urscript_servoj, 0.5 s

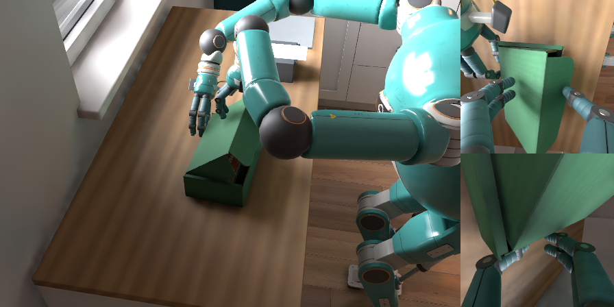R joints 107 45 -77 72 120 -50 -48, 620 50 58, 4 70 -71, 6 71 70, 22, tips 0 -20 145, 12 19 147, -12 19 147. L joints 123 55 -74 103 98 -92 71, 504 74 148, 8 0 -100, -99 8 -8, 76, tips 0 50 145, 12 -43 147, -12 -43 146. Torso joints 366. Base. Camera 363 1001 951, 13 -70 -71, -99 -17 -1
servoj([1.8639, 0.7770, -1.3364, 1.2572, 2.1022, -0.8654, -0.8457]) # right
rq_move(210) # right
set_thumb([0.000, -0.020, 0.145]) # right
set_index([0.012, 0.019, 0.147]) # right
set_middle([-0.012, 0.019, 0.147]) # right
servoj([2.1484, 0.9563, -1.2997, 1.7899, 1.7178, -1.6012, 1.2430]) # left
rq_move(101) # left
set_thumb([0.000, 0.050, 0.145]) # left
set_index([0.012, -0.043, 0.147]) # left
set_middle([-0.012, -0.043, 0.146]) # left
set_torso([0.366])
set_base([0.000, 0.000, 0.0000])

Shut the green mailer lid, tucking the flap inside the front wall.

rq_move(209) # right
set_thumb([0.000, -0.021, 0.145]) # right
set_index([0.012, 0.020, 0.147]) # right
set_middle([-0.012, 0.018, 0.147]) # right
servoj([2.1160, 0.9160, -1.3142, 1.6897, 1.7139, -1.5977, 1.1726]) # left
rq_move(135) # left
set_thumb([0.000, 0.043, 0.146]) # left
set_middle([-0.012, -0.044, 0.146]) # left
set_base([0.000, 0.000, -0.0001])
